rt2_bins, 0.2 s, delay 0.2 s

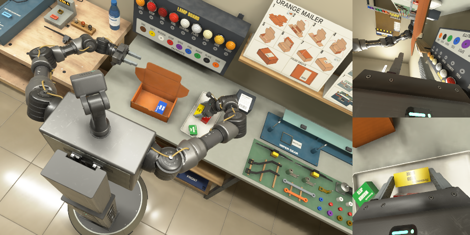R 614 -312 26, 1 54 -84, 100 -6 -3, 89. L 589 118 252, 3 -100 0, 100 3 1, 40. Base. Camera -244 -242 1369, 48 3 -88, 38 -91 18

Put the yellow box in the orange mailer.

0 120 133 151 128 127 105 57 128 128 128 128 128 128 161 128 128 128
